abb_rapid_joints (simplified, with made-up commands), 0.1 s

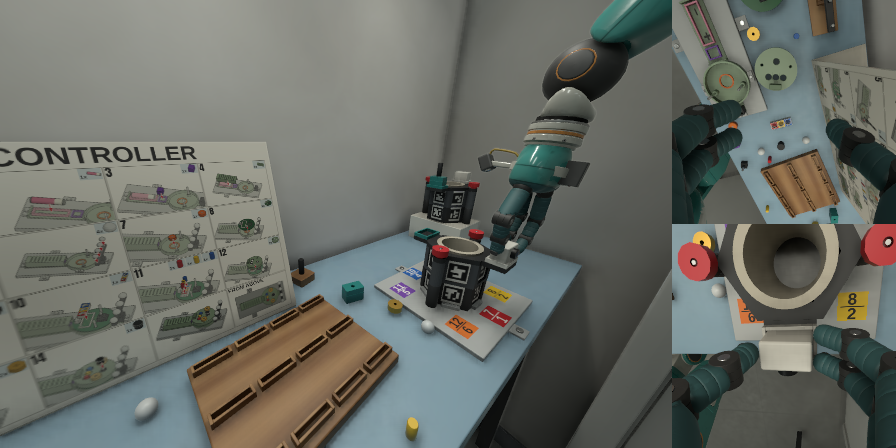R joints 32 137 -70 130 128 -32 89, 206 -484 140, 10 14 -98, -19 -97 -16, 40, tips 0 -27 144, 12 29 146, -12 30 146. L joints 101 59 -70 95 -77 97 29, 478 165 291, 0 0 -100, 87 -50 0, 62, tips 0 40 145, 12 -39 146, -12 -39 146. Torso joints 477. Base. Head -46 20. Camera 173 -67 291, 65 -67 -34, -72 -70 0
T_ROB_R: MoveAbsJ [32.2,136.5,-70.0,129.7,128.0,-31.8,88.8], v10, fine, tool0;
T_ROB_R: g_MoveTo 39.6;
T_ROB_R: Set_thumb [0.0,-27.3,144.0];
T_ROB_R: Set_index [11.5,29.4,146.5];
T_ROB_R: Set_middle [-11.5,29.6,146.1];
T_ROB_L: MoveAbsJ [101.1,59.0,-69.8,94.8,-77.2,96.8,29.2], v10, fine, tool0;
T_ROB_L: g_MoveTo 62.2;
T_ROB_L: Set_thumb [0.0,40.2,145.3];
T_ROB_L: Set_index [11.5,-38.9,146.4];
T_ROB_L: Set_middle [-11.5,-39.3,146.5];
Set_torso [477.3];
Set_base [0.0,0.0,0.0];
Set_head [-45.8,20.1];

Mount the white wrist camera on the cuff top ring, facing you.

T_ROB_R: g_MoveTo 46.3;
T_ROB_R: Set_thumb [0.0,-32.2,145.0];
T_ROB_R: Set_index [11.5,31.8,146.5];
T_ROB_R: Set_middle [-11.5,31.0,146.1];
T_ROB_L: MoveAbsJ [101.1,59.0,-69.9,94.8,-77.2,96.7,29.2], v10, fine, tool0;
T_ROB_L: g_MoveTo 62.6;
T_ROB_L: Set_thumb [0.0,40.7,145.6];
T_ROB_L: Set_index [11.5,-39.3,146.4];
T_ROB_L: Set_middle [-11.5,-39.6,146.5];
